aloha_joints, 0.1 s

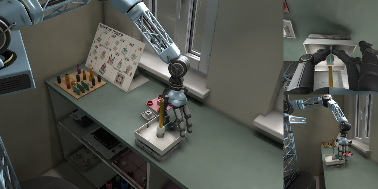R joints -21 79 -45 88 55 47 24, 709 -153 89, -18 -13 -97, 37 -93 6, 1, tips 0 -13 175, 30 95 177, 0 12 178, -30 98 175. Torso joints 710. Base. Camera 165 -1034 1009, 33 73 -59, 91 -41 0
[-0.361, 1.375, -0.786, 1.544, 0.965, 0.827, 0.421, 0.01, 0.000, -0.013, 0.175, 0.030, 0.095, 0.177, 0.000, 0.012, 0.178, -0.030, 0.098, 0.175, 0.710, 0.000, 0.000, 0.000]

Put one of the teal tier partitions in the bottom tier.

[-0.361, 1.376, -0.786, 1.544, 0.965, 0.826, 0.422, 0.09, 0.000, -0.022, 0.175, 0.030, 0.111, 0.168, 0.000, 0.020, 0.178, -0.030, 0.112, 0.167, 0.710, 0.000, 0.000, 0.000]
